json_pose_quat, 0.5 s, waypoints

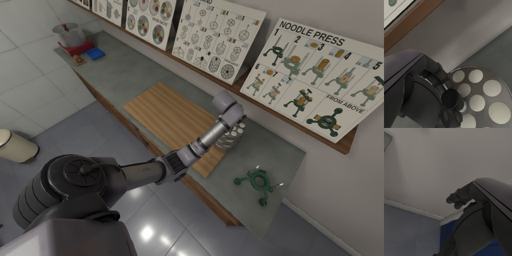R 523 -318 283, 0 -13 -99, 99 -11 1, 96, tips 15 -12 123, 26 105 124, 5 106 125, -16 106 122, -40 102 103. L 621 321 239, 0 -1 -100, -98 -22 0, 37, tips 15 -21 124, 23 -73 125, 5 -73 126, -11 -41 61, -27 -38 55. Base. Head 56 57. Camera 199 58 850, 30 46 -84, 83 -55 0
{"right": {"position": [0.523, -0.318, 0.283], "rotation": [0.046, 0.745, 0.664, -0.043], "gripper": 0.096, "thumb": [0.015, -0.012, 0.123], "index": [0.026, 0.105, 0.124], "middle": [0.005, 0.106, 0.125], "ring": [-0.016, 0.106, 0.122], "little": [-0.040, 0.102, 0.103]}, "left": {"position": [0.621, 0.321, 0.239], "rotation": [0.005, 0.781, -0.624, 0.003], "gripper": 0.037, "thumb": [0.015, -0.021, 0.124], "index": [0.023, -0.073, 0.125], "middle": [0.005, -0.073, 0.126], "ring": [-0.011, -0.041, 0.061], "little": [-0.027, -0.038, 0.055]}, "base": [0.000, 0.000, 0.000], "head": [0.984, 0.992]}

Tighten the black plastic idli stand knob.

{"left": {"position": [0.623, 0.321, 0.240], "rotation": [0.000, 0.989, -0.149, 0.001], "gripper": 0.030, "thumb": [0.015, -0.024, 0.124], "index": [0.023, -0.069, 0.125], "middle": [0.005, -0.068, 0.125], "ring": [-0.011, -0.040, 0.066], "little": [-0.027, -0.038, 0.059]}}
